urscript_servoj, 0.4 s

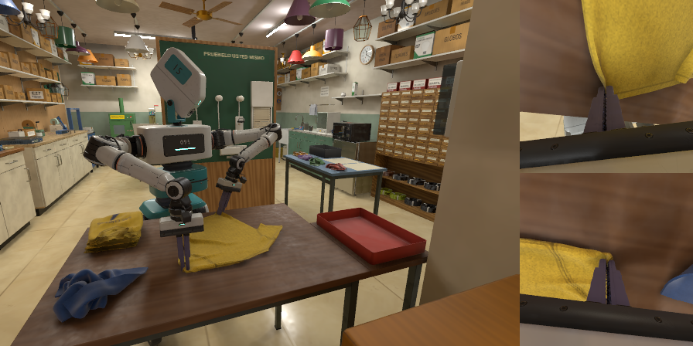R joints 98 28 -120 69 -75 67 59, 582 -219 815, 5 -1 -100, -37 -93 -1, 3. L joints 105 48 -127 136 86 -45 92, 276 102 818, -8 -35 -93, 17 -93 34, 2. Torso joints 318. Base. Camera 1298 -510 1306, -74 63 -24, 64 76 0
servoj([1.7191, 0.4807, -2.0894, 1.2108, -1.3153, 1.1742, 1.0309]) # right
rq_move(248) # right
servoj([1.8337, 0.8464, -2.2127, 2.3783, 1.5009, -0.7867, 1.6036]) # left
rq_move(250) # left
set_torso([0.318])
set_base([0.000, 0.000, 0.0000])

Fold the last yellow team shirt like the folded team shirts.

servoj([1.7304, 0.4308, -2.0524, 1.1270, -1.2916, 1.2263, 0.9026]) # right
rq_move(255) # right
servoj([1.8335, 0.8474, -2.2127, 2.3785, 1.5009, -0.7858, 1.6029]) # left
rq_move(255) # left
set_base([0.000, 0.000, 0.0003])
